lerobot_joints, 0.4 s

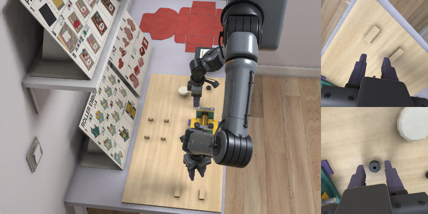R joints -30 8 -16 93 4 -63 15, 189 -187 39, 0 0 -100, 0 -100 0, 40. L joints -2 63 -64 112 -31 -46 -139, 153 304 117, 0 0 -100, 87 50 1, 32. Torso joints 786. Base. Camera 108 1310 1498, 12 -70 -71, -99 -14 -3
{"right_j1.pos": -29.9, "right_j2.pos": 7.5, "right_j3.pos": -16.3, "right_j4.pos": 93.4, "right_j5.pos": 3.8, "right_j6.pos": -62.7, "right_j7.pos": 14.5, "right_grip.pos": 43, "left_j1.pos": -2.0, "left_j2.pos": 63.3, "left_j3.pos": -63.8, "left_j4.pos": 111.5, "left_j5.pos": -31.2, "left_j6.pos": -46.1, "left_j7.pos": -138.9, "left_grip.pos": 35, "t1.pos": 786.1, "forward.pos": 0.0, "left.pos": 0.0, "turn_left.pos": 0.0}

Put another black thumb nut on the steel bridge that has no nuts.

{"right_j1.pos": -28.8, "right_j2.pos": 7.0, "right_j3.pos": -16.2, "right_j4.pos": 90.2, "right_j5.pos": 3.5, "right_j6.pos": -60.7, "right_j7.pos": 14.5, "right_grip.pos": 43, "left_j1.pos": -2.0, "left_j2.pos": 63.3, "left_j3.pos": -63.8, "left_j4.pos": 111.5, "left_j5.pos": -31.2, "left_j6.pos": -46.1, "left_j7.pos": -138.9, "left_grip.pos": 35, "t1.pos": 786.1, "forward.pos": -0.1, "left.pos": 0.1, "turn_left.pos": 0.0}
